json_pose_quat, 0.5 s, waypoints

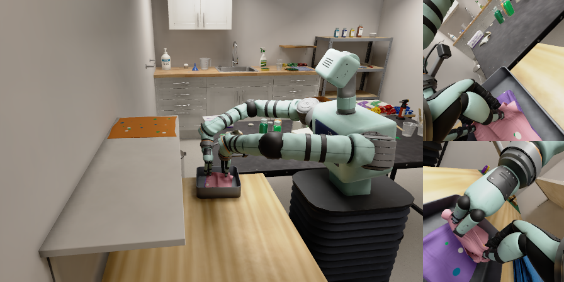R 551 -197 862, 1 6 -100, 18 98 7, 0, tips 14 30 105, 19 42 106, 2 40 106. L 474 -188 860, -1 8 -100, -6 100 8, 0, tips 12 -28 105, 18 -40 105, 4 -41 105. Base. Camera 673 964 1504, -11 -92 -38, -99 11 0
{"right": {"position": [0.551, -0.197, 0.862], "rotation": [0.004, 0.092, 0.995, 0.033], "gripper": 0.000, "thumb": [0.014, 0.030, 0.105], "index": [0.019, 0.042, 0.106], "middle": [0.002, 0.040, 0.106]}, "left": {"position": [0.474, -0.188, 0.860], "rotation": [0.002, 0.030, -0.999, -0.039], "gripper": 0.000, "thumb": [0.012, -0.028, 0.105], "index": [0.018, -0.040, 0.105], "middle": [0.004, -0.041, 0.105]}, "base": [0.000, 0.000, 0.000]}

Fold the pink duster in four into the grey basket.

{"right": {"position": [0.550, -0.221, 0.843], "rotation": [0.005, 0.091, 0.995, 0.032], "thumb": [0.015, 0.056, 0.095], "index": [0.016, 0.028, 0.099], "middle": [0.004, 0.032, 0.101]}, "left": {"position": [0.471, -0.211, 0.841], "rotation": [0.002, 0.031, -0.999, -0.039], "thumb": [0.015, -0.052, 0.095], "index": [0.016, -0.026, 0.098], "middle": [0.004, -0.036, 0.102]}}
